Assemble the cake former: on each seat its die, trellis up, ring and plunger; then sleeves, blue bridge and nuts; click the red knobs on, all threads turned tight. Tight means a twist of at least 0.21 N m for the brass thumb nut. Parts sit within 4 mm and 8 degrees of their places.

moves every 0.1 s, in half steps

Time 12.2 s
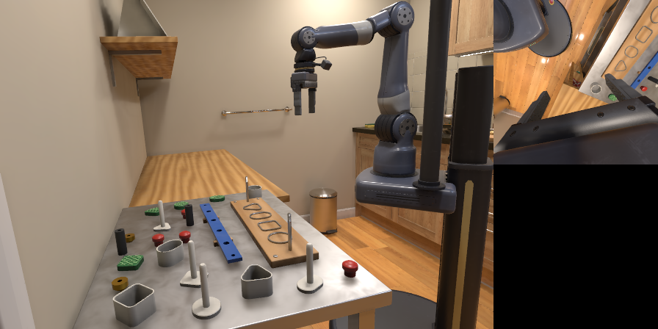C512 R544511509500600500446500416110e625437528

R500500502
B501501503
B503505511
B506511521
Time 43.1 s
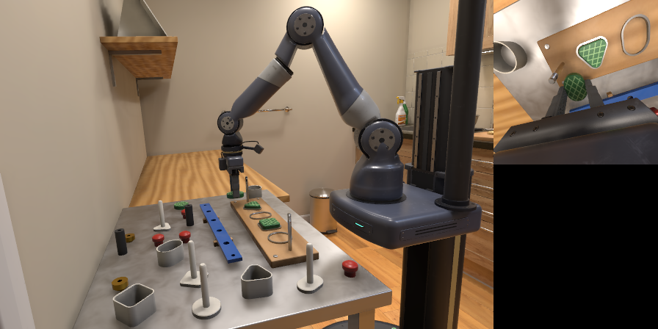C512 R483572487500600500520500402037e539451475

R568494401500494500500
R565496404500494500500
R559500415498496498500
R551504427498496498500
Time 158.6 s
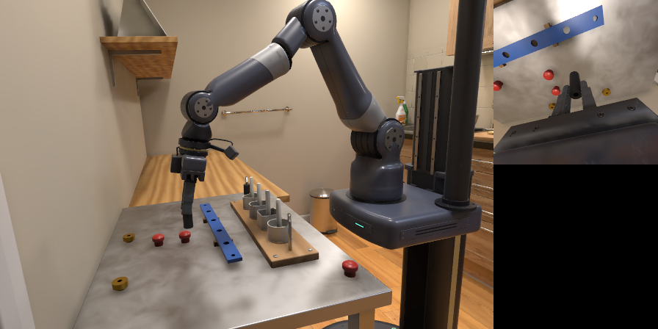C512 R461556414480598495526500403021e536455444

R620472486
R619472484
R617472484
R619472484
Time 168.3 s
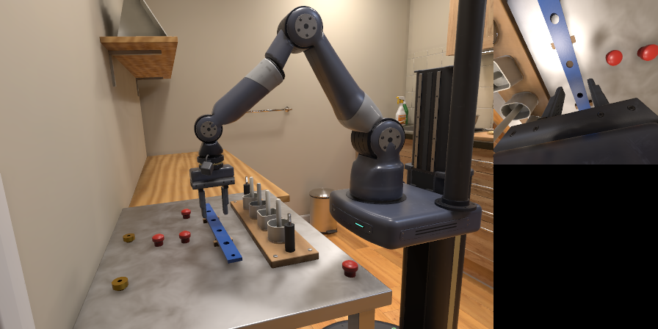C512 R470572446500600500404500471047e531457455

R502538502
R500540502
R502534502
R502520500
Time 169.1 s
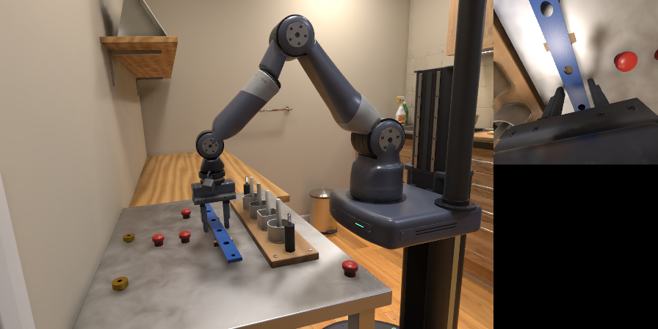C512 R470582446501600500404501471045e526461454

R500498502500500500460
R500500502500500500460
hold
hold
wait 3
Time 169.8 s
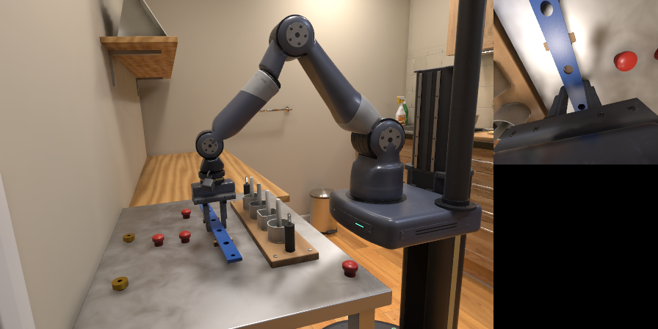C512 R470582446501600500404501471031e526461454

R502484500
R502466500
R500438500
R500414502
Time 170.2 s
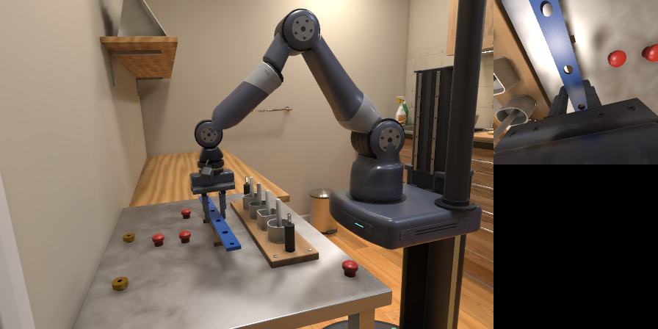C512 R470573446500600500404500471031e530458455

R507406503
R513410503
R530430506
R551452509500502500500
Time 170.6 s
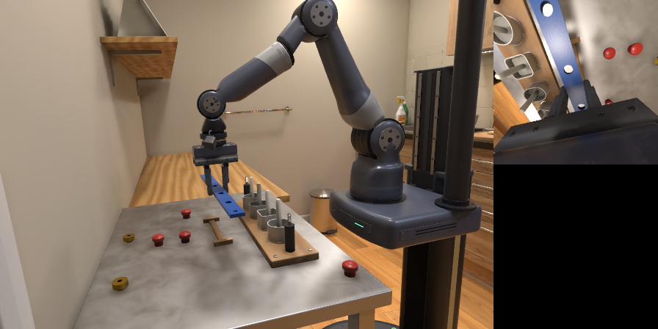C512 R475556447500600500404500471031e541450457

R572472513
R585486516500502500500
R592490517
R590490517500502500500
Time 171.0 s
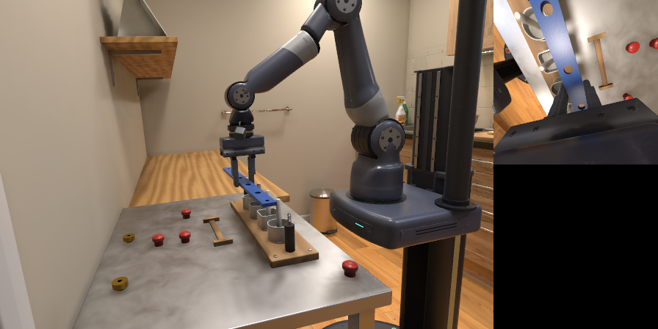C512 R493553449500600500404500473031e556442460

R589490515
R589490515500502498500
R587492515500502498500
R579492515500504500500
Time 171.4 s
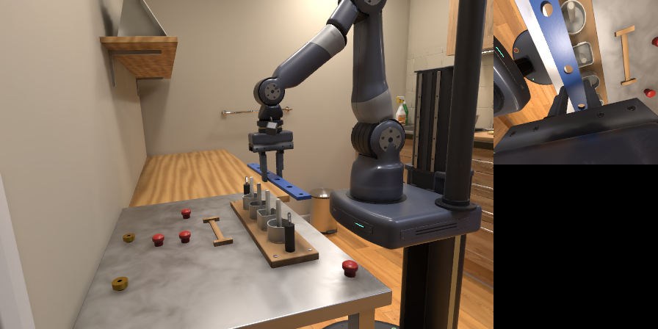C512 R512552452500600500403500474031e573438463

R560494511
R539496508
R517496504
hold
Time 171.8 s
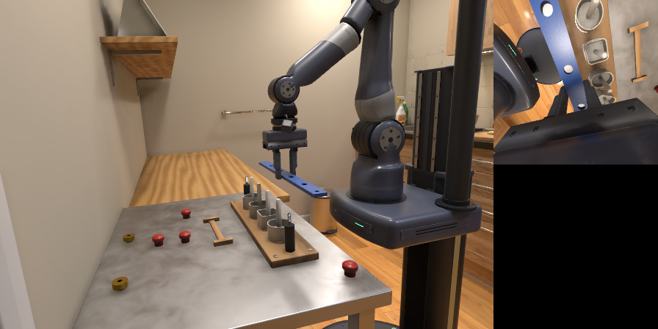C512 R520551453500600500403500475031e582437464

hold
hold
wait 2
R498500500
hold
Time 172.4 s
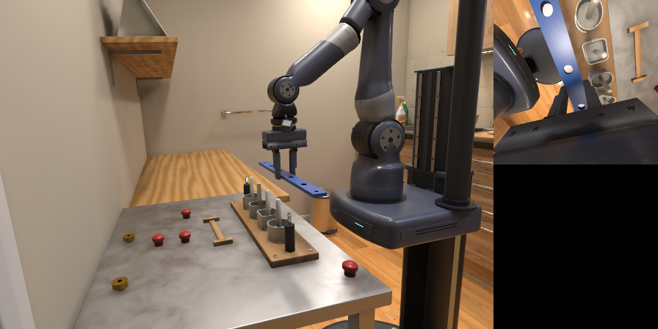C512 R519551453500600500403500475031e582437464

hold
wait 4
R489498498
R478500495
R468502493
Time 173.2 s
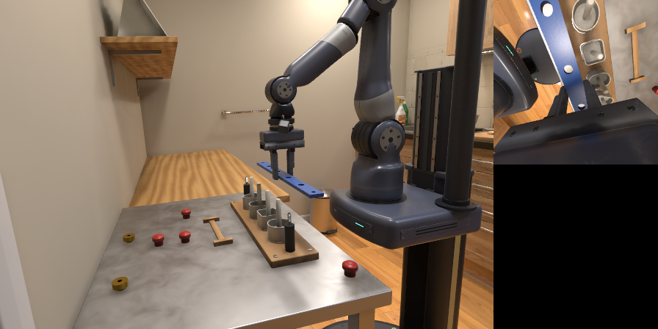C512 R517551453500600500403500475031e579437464

R461502492
R459504491
R461504488
R463502490500500500500
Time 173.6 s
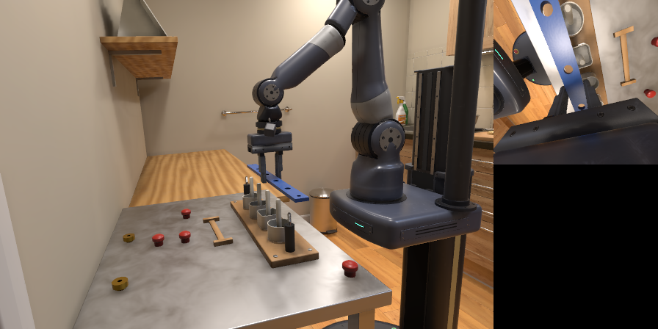C512 R510552451500600500403500475031e571438462

R468504493
R481510496
R492512500
R498512500
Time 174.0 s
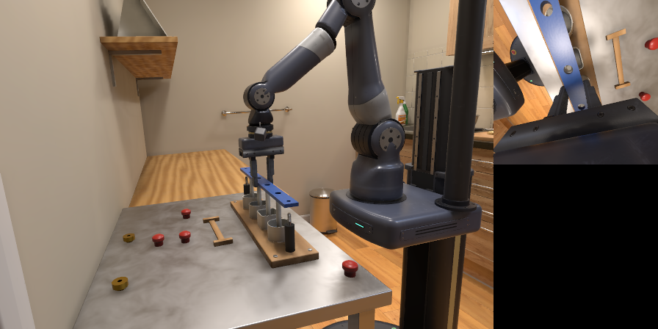C512 R504555449500600500403500475031e565440461

R502514502
R502516500
R500516500
R500514502
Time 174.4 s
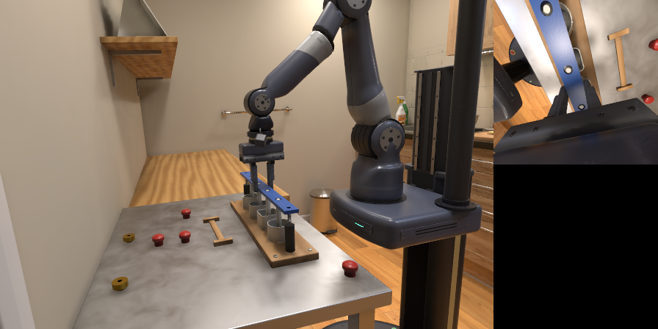C512 R504558449500600500403500475031e562440460

R500514502
R500514502
R500514500
R502512500
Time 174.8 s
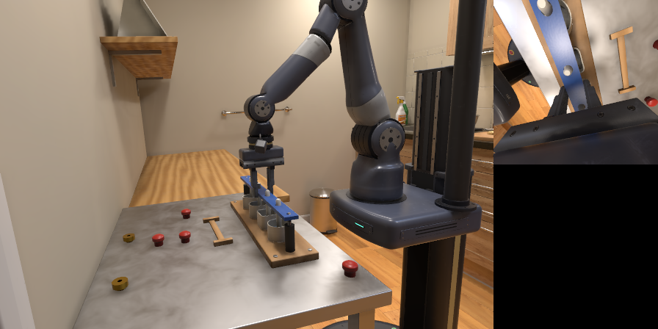C512 R504562449500600500403500475031e559441460

R502510502
R500504502
hold
hold
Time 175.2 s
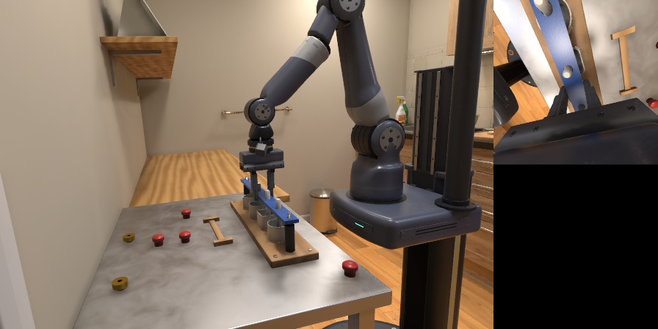C512 R504564449500600500403500475031e558442460

hold
R502500502
R502502502
R500506500
R500508500
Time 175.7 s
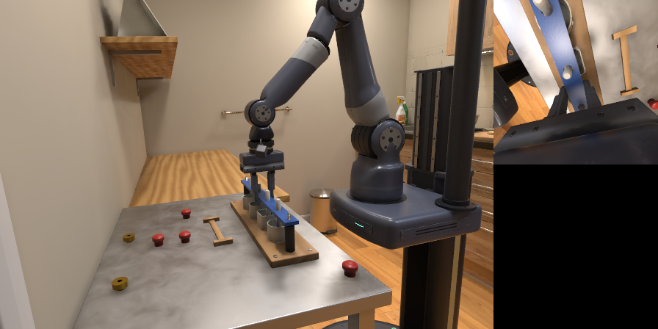C512 R504565449500600500403500475031e558442459

R500506500
R500504502
hold
hold
hold
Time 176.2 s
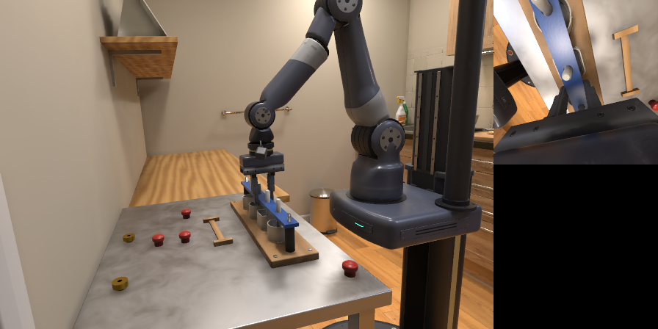C512 R504566449500600500403500475031e556442459

R500500500500500500510
hold
hold
R502500502
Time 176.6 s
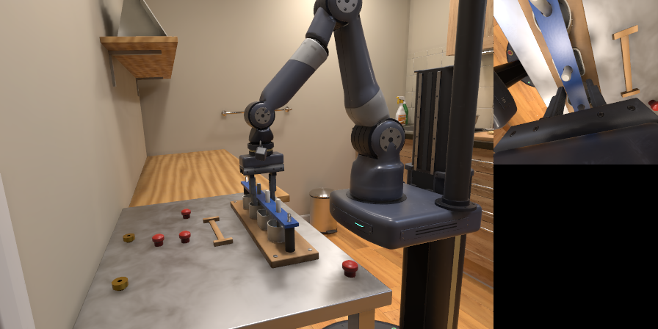C512 R503566449500600500403500475041e556442459

hold
hold
hold
R500486502
R500468500
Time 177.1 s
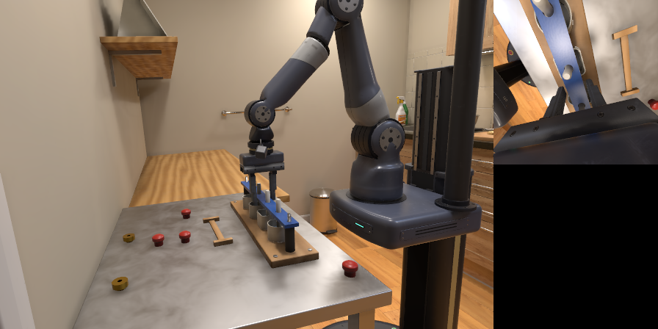C512 R504565449500600500403501475041e557442459

R498446498500498500500
R495434495502494500500
R478444482502484500500
R460466466502472502500
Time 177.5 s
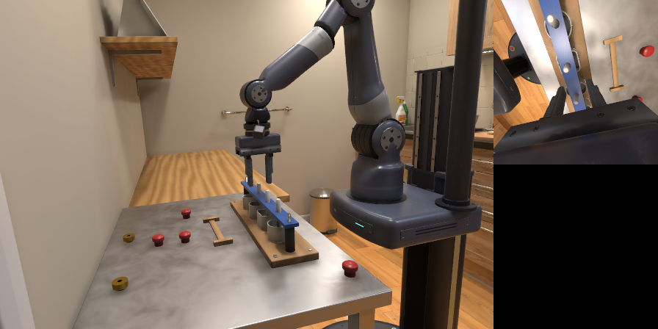C512 R500552447500600501406501467041e564440460

R437496446505456503500
R422518433507446503503
R414530427505442503500
R414530427503440505500
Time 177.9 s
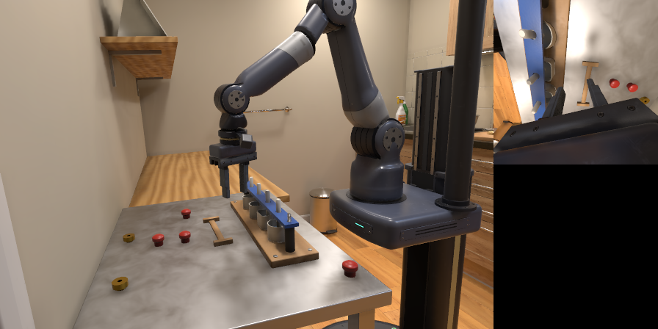C512 R483556432497600505426501433044e551445453

R412530427503438505500
R412530425504438507500
R412530425502440508500
R411530423502440508500
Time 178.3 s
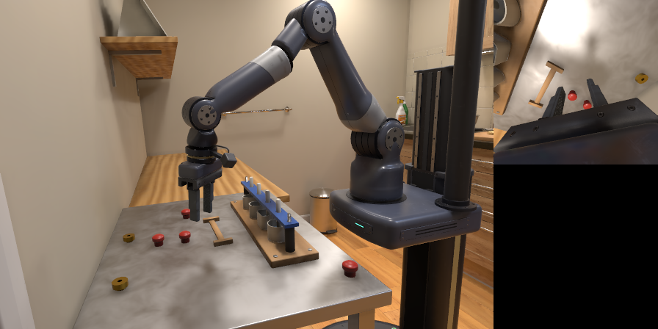C512 R463562416490599505464501407044e536456442

R414530425500440508500
R413530423500440508500
R411530423498440509500
R413530423498438509500
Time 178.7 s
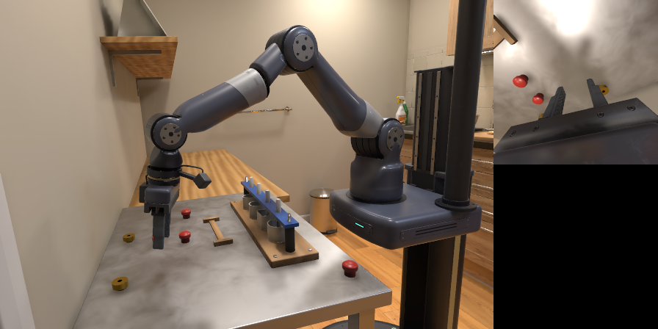C512 R444569399485599499509501400044e523472433

R419528428498442509500
R426526434497448507500
R444518451497460505500
R463510469497474505500
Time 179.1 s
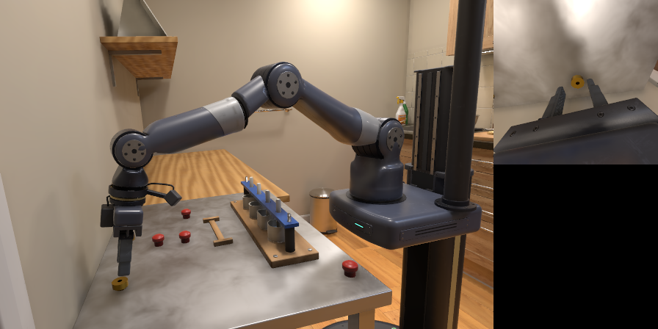C512 R429574386483598492543500410044e513491427

R483502487
R496500499498496502500
hold
hold
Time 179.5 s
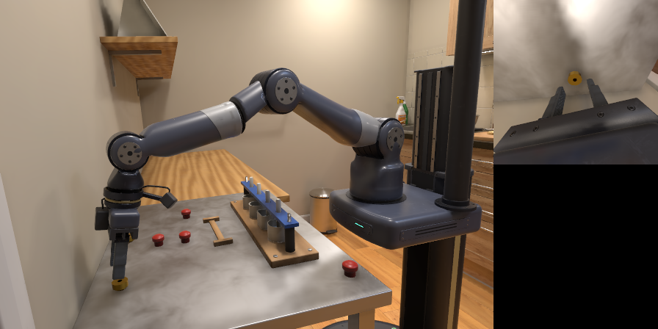C512 R428575385482598491546501411044e512494426

hold
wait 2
R503496503
hold
hold
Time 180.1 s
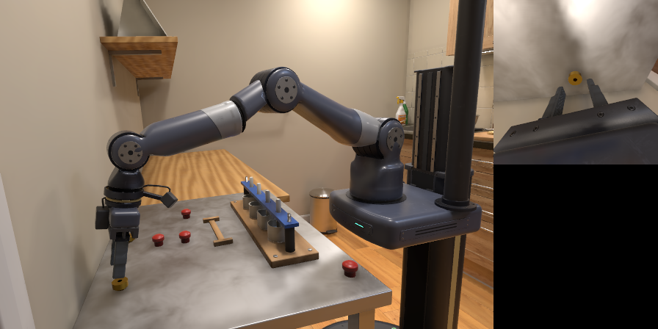C512 R428575386482598491546501411044e512493426

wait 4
R500508502
R500520502
R502530502
R502534502
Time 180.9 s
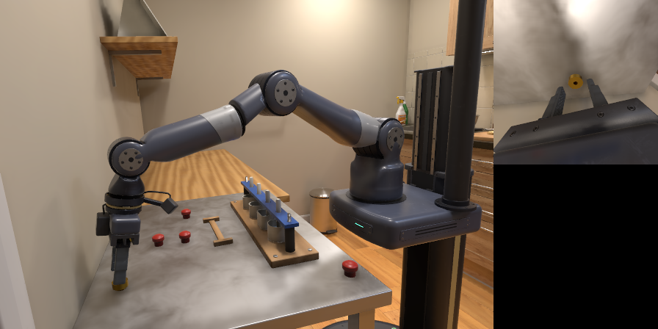C512 R428578386482598491546501411044e511495426

R502526502498502500500
R500514502
R500504502500500500500
hold
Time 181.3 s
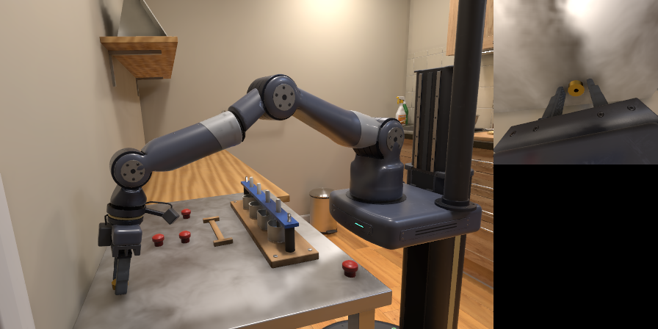C512 R428583386482598491545500411044e511497426

hold
R502498502500500500460
R502498502500500500460
R500498502500500500460
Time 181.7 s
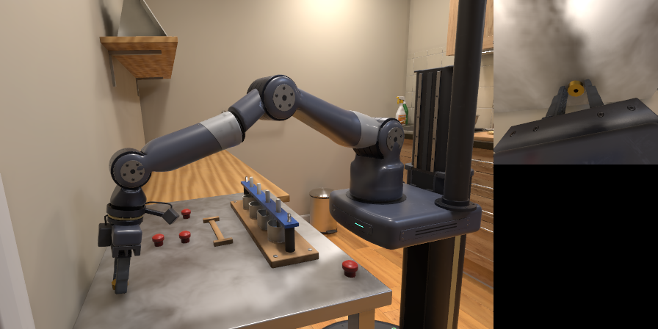C512 R428583385482598491545500411031e511497426

R500498502
hold
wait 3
R505484503498498500500
R511468504498494500500
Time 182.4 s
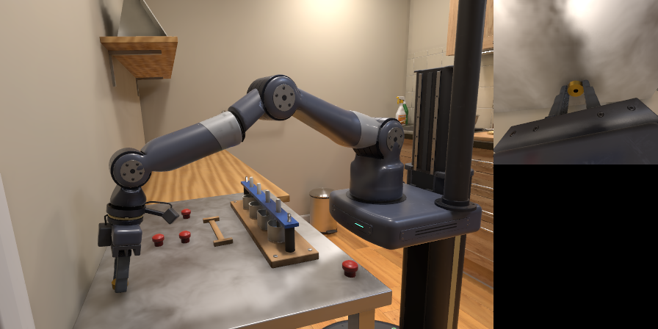C512 R428582385482598491546500411029e511496426

R533452509500480500500
R559448516502464500500
R587448522500446500500
R608458525500434498500
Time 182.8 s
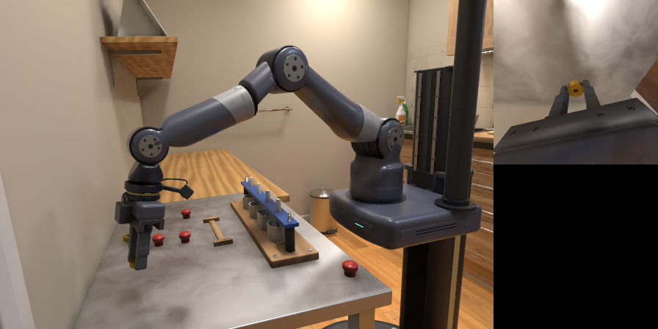C512 R440572388484598486567500426029e518479430

R619462531500426498500
R621462530500424500500
R624462532502424500500
R623462530502424498500
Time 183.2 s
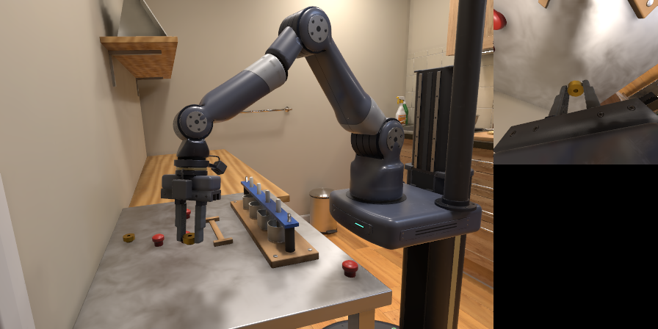C512 R466564394494598480596501473029e533460437

R621464530502424498500
R622464532500424498500
R622464532500426498500
R620464533502426498500
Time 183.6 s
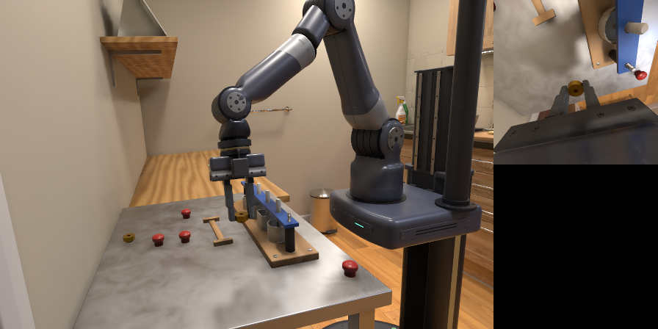C512 R493557400505598480596501529029e549448444

R613470530502430498500
R596478526500438498500
R568490520500456500500
R538498512500476500500
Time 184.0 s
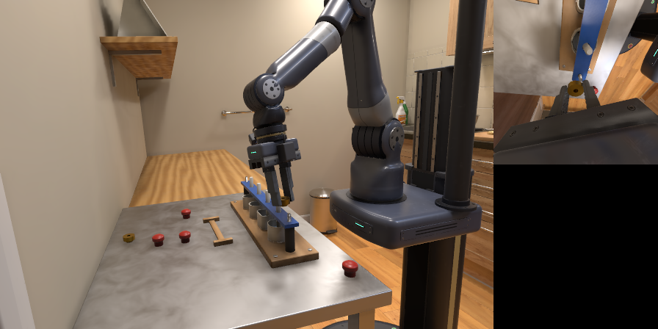C512 R513552405513598484574501567029e561442449

R516502507502490498500
hold
R500498500500500500500
hold
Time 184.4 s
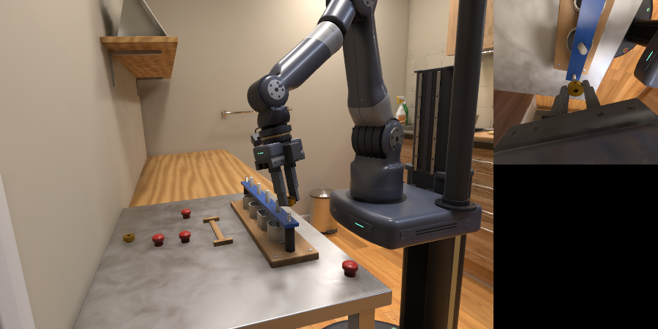C512 R515552406515598486571499570029e562442449

hold
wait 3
R500508502
R500518502
R500522502
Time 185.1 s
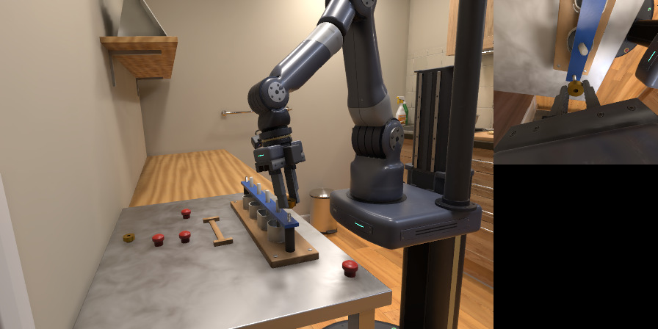C512 R515554406515598486571500570029e561442448

R500520502
R500516502
R500512502
hold
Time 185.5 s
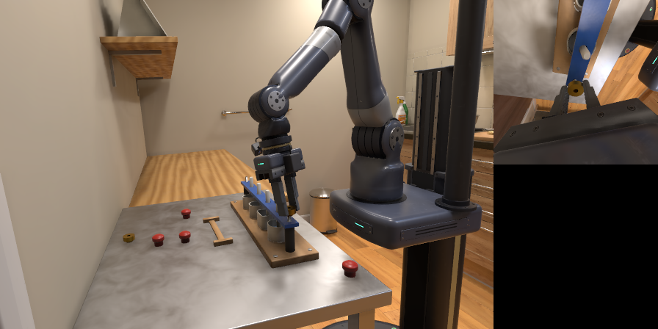C512 R515558406515598486571500570029e559443447

hold
hold
R500502502
R500506502
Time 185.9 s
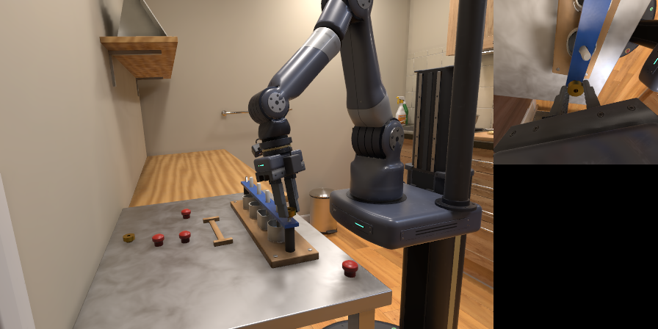C512 R515559406515598486571500570029e558443447

R500506502
R500506502
hold
R500500502
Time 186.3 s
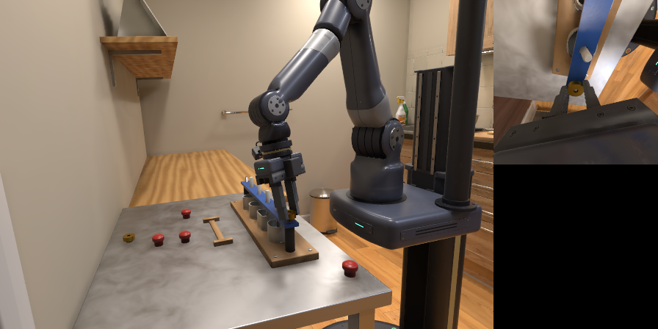C512 R515560406515598485571500570029e558444446

hold
hold
R500498502500500500510
hold
hold
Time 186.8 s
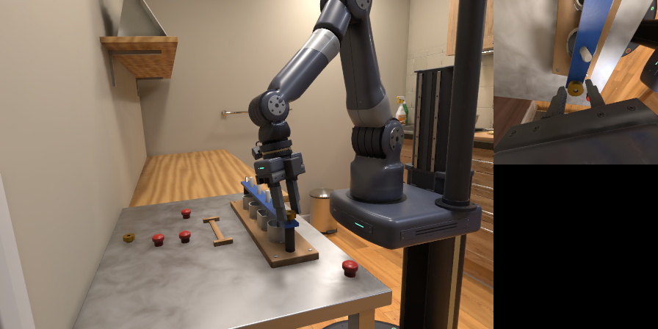C512 R515560406515598485571500570039e558444446

hold
R500500502501486504500
R501500504506464507500
R501500504509440512500
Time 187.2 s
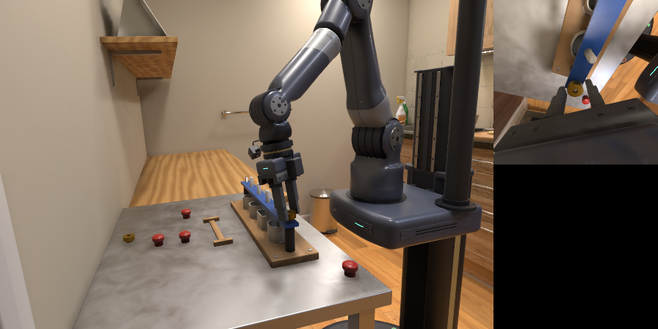C512 R515560406513599491557500582039e558444446

R500502502509422521500
R500502502507420521500
R500500502504430518500
R498498500503452512500
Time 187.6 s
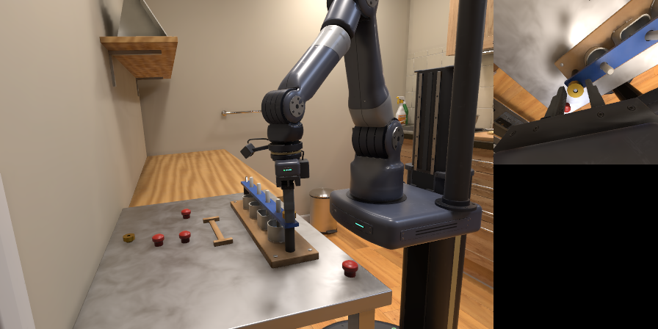C512 R515561406502600500505500600039e561443444

R500498502501480506500
hold
R500500502
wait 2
R500498502500500500476
